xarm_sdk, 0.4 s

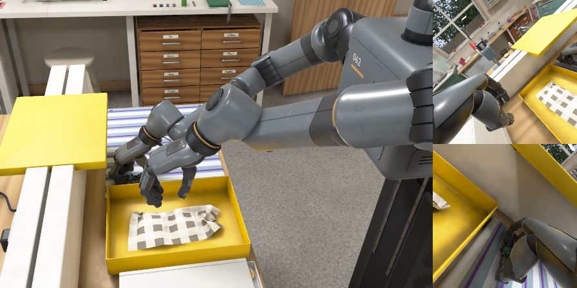R 622 -256 -1, -1 -1 -100, 100 -1 -1, 19, tips 17 22 108, 26 69 109, 6 44 65, -13 42 58. L 542 90 254, -1 0 -100, -99 17 1, 26, tips 17 -25 124, 25 -68 125, 6 -69 125, -14 -68 121. Camera 597 738 834, -17 -79 -58, -98 18 4
right.set_servo_cartesian([622.1, -256.2, -0.7, -179.6, 0.4, 89.5])
right.set_gripper_position(165)
right.move_thumb(16.9, 21.5, 107.8)
right.move_index(26.0, 69.2, 108.9)
right.move_middle(5.6, 44.0, 65.2)
right.move_ring(-13.4, 41.9, 58.2)
left.set_servo_cartesian([541.7, 90.2, 254.1, 179.4, 0.0, -99.9])
left.set_gripper_position(235)
left.move_thumb(16.8, -25.5, 123.8)
left.move_index(25.5, -68.3, 124.6)
left.move_middle(5.6, -68.6, 125.0)
left.move_ring(-14.5, -68.2, 120.6)

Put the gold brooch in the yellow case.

right.set_servo_cartesian([619.8, -255.5, 15.4, -179.4, 0.5, 89.6])
right.set_gripper_position(33)
right.move_thumb(17.3, 25.4, 106.8)
right.move_index(25.5, 63.8, 107.3)
right.move_middle(5.6, 44.5, 64.1)
right.move_ring(-13.4, 42.7, 56.5)
left.set_servo_cartesian([542.3, 90.0, 253.9, 179.4, 0.0, -99.8])
left.set_gripper_position(234)
left.move_thumb(16.8, -24.6, 124.0)
left.move_index(25.0, -68.9, 124.5)
left.move_ring(-14.8, -68.3, 120.5)
